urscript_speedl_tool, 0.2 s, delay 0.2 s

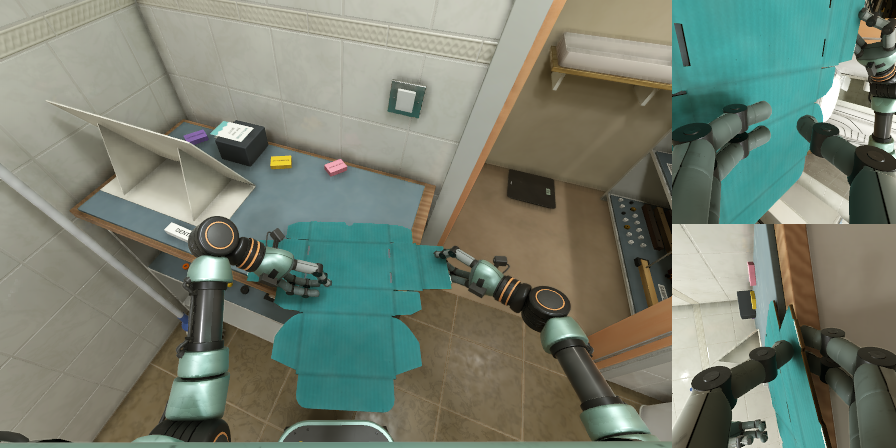R 253 629 392, -68 25 69, 18 97 -18, 2, tips 0 -1 142, 12 18 146, -12 18 145. L -37 580 289, 75 66 -4, 65 -76 -4, 21, tips 0 19 146, 12 -18 147, -12 -19 147. Base. Head 0 52. Camera 657, 0 79 61, 100 0 0

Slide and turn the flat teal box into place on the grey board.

speedl(in_tool([0.006, -0.105, -0.030, -0.07, -0.40, -0.56]), a=5) # right
rq_move(187) # right
set_thumb([0.000, 0.000, 0.000]) # right
set_index([0.000, 0.000, 0.000]) # right
set_middle([0.000, 0.000, 0.000]) # right
speedl(in_tool([-0.048, 0.001, 0.003, 0.00, 0.00, 0.00]), a=5) # left
rq_move(213) # left
set_thumb([0.000, 0.000, 0.000]) # left
set_index([0.000, 0.000, 0.000]) # left
set_middle([0.000, 0.000, 0.000]) # left
set_base([0.000, 0.000, 0.00])
set_head([0.00, 0.00])
